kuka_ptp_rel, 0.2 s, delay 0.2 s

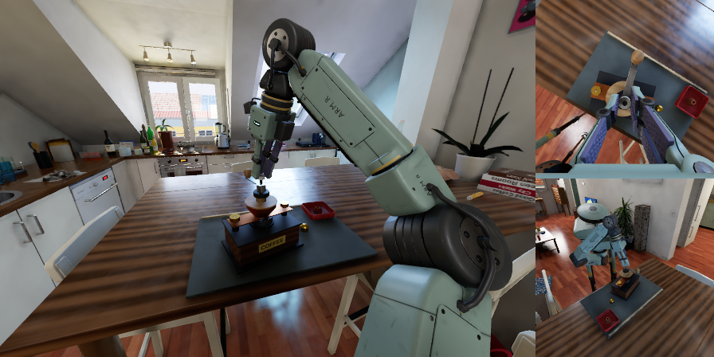R joints 35 119 -44 80 -66 115 7, 654 132 229, 22 27 -94, 85 -52 4, 18. Torso joints 599. Base. Head 13 19. Camera 247 21 352, 92 21 -32, 22 -97 0

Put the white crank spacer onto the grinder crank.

PTP_REL {A1 -0.11, A2 0.07, A3 -0.22, A4 -0.07, A5 0.05, A6 0.18, A7 -0.02}
GRIP(15.7)
